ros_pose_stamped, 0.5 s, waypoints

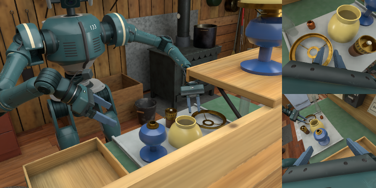R 569 -112 265, 27 72 -64, 94 -35 0, 110. L 487 369 74, 59 -41 -70, -67 -73 -14, 30. Base. Camera 1185 -395 642, -76 50 -42, 57 82 -4
right_pose: {position: {x: 0.5685, y: -0.1120, z: 0.2655}, orientation: {x: -0.743, y: -0.517, z: -0.349, w: 0.241}}
right_gripper: {position: 0.1100}
left_pose: {position: {x: 0.4871, y: 0.3691, z: 0.0744}, orientation: {x: 0.847, y: -0.362, z: 0.382, w: 0.080}}
left_gripper: {position: 0.0305}
base: {forward: 0.0000, left: 0.0000, turn_left: 0.000}

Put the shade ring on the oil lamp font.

right_pose: {position: {x: 0.5685, y: -0.1119, z: 0.2655}, orientation: {x: -0.743, y: -0.517, z: -0.349, w: 0.241}}
left_pose: {position: {x: 0.4899, y: 0.3595, z: 0.0300}, orientation: {x: 0.847, y: -0.362, z: 0.382, w: 0.080}}
base: {forward: -0.0001, left: 0.0000, turn_left: 0.000}
